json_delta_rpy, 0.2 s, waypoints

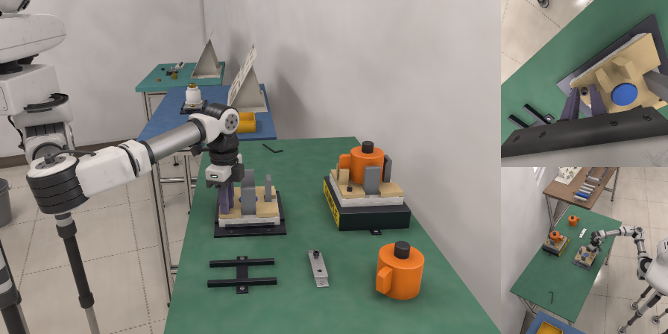R 695 -46 56, 0 0 -100, 26 97 0, 19. Base. Camera 865 -930 559, -11 91 -41, 99 10 -4

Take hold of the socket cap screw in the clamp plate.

{"arm": {"position": {"x": 0.2, "y": 0.0, "z": -0.3}, "rotation": {"roll": 0.0, "pitch": 0.0, "yaw": 30.0}}, "base": {"forward": -0.1, "left": -0.1, "turn_left": 0.0}}
